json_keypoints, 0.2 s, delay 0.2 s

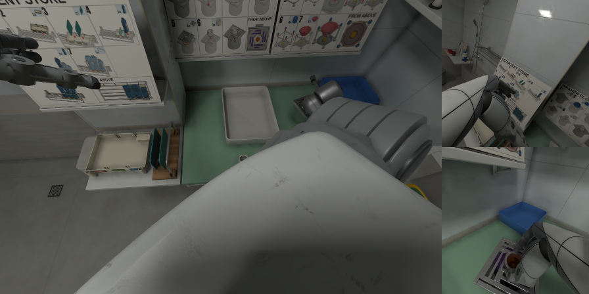R 240 -798 126, 40 -8 -91, -32 -95 -5, 23, tips 14 23 134, 16 75 135, 7 48 68, -11 46 60. L 403 -20 634, 27 -76 -59, -94 -34 0, 104, tips 9 10 133, 25 -112 135, 7 -113 135, -11 -113 131. Base. Camera 100 -46 780, 35 -32 -88, -67 -74 0
{"right": {"points": [192.3, -787.6, 235.2, 246.7, -777.4, 126.7, 233.1, -817.7, 124.4], "thumb": [14.0, 23.0, 134.0], "index": [16.4, 75.0, 135.2], "middle": [7.3, 48.5, 67.9], "ring": [-10.8, 46.2, 60.0]}, "left": {"points": [370.5, 71.0, 704.7, 345.1, -41.4, 634.5, 461.5, 0.5, 634.2], "thumb": [8.8, 9.9, 133.1], "index": [24.9, -112.5, 134.8], "middle": [6.5, -112.5, 135.3], "ring": [-11.3, -113.2, 131.3]}, "base": [0.0, 0.0, 0.000]}

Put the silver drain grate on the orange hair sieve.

{"right": {"points": [190.5, -784.8, 232.3, 245.1, -778.3, 123.9, 232.8, -814.7, 122.4], "thumb": [14.1, 22.0, 134.0], "index": [16.4, 76.1, 135.2], "middle": [7.3, 48.0, 68.3], "ring": [-10.7, 46.1, 60.3]}, "left": {"points": [370.3, 71.1, 704.7, 345.0, -41.4, 634.5, 461.4, 0.4, 634.3]}}
